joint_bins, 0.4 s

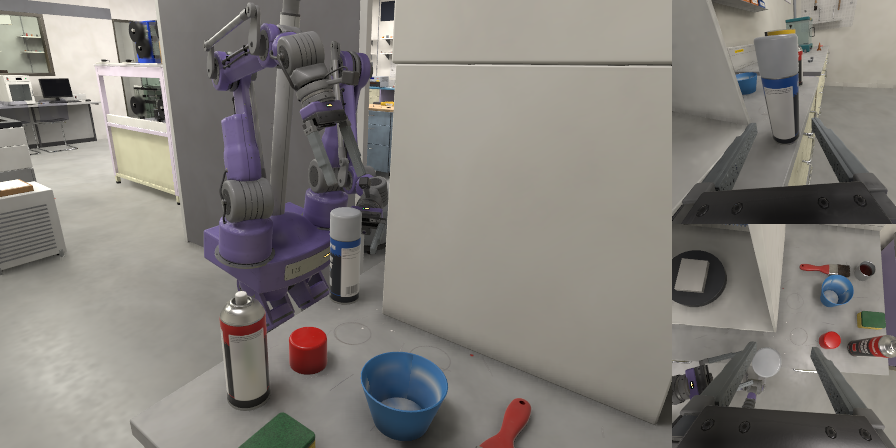R joints 21 -27 72 14 57 155, 338 -265 286, 46 0 -89, -1 -100 0, 80. L joints -26 8 154 73 43 95, 287 -160 90, 35 -90 -26, -93 -36 0, 80. Torso joints 273. Camera 800 -885 476, -58 74 -35, 79 62 1

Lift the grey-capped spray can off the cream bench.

128 128 128 128 128 128 255 124 133 129 126 124 130 255 128
